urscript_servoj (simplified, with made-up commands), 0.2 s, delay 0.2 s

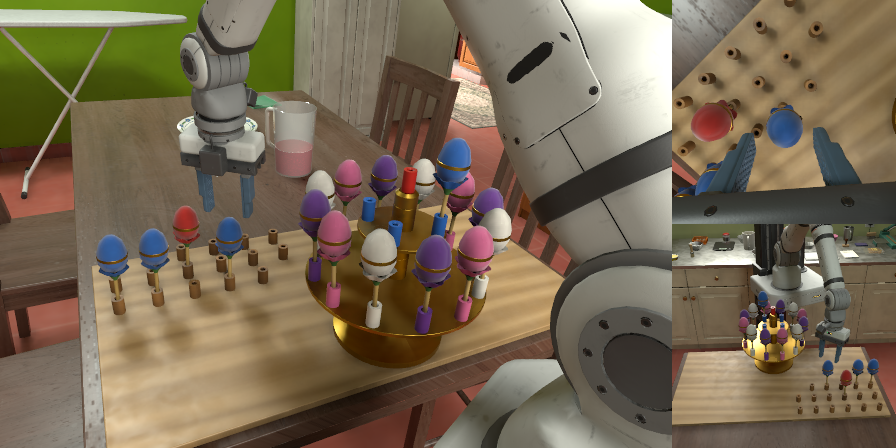R joints 10 41 97 -7 39 55, 632 -120 172, 5 -9 -99, -87 -50 0, 52. Torso joints 542. Base. Camera 77 297 535, 55 -68 -49, -75 -66 7
servoj([0.1780, 0.7119, 1.6857, -0.1200, 0.6792, 0.9598])
rq_move(135)
set_torso([0.542])
set_base([0.000, 0.000, 0.0000])

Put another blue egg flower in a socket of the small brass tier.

servoj([0.1710, 0.7759, 1.6779, -0.1429, 0.6276, 0.9888])
set_base([0.000, 0.000, -0.0003])
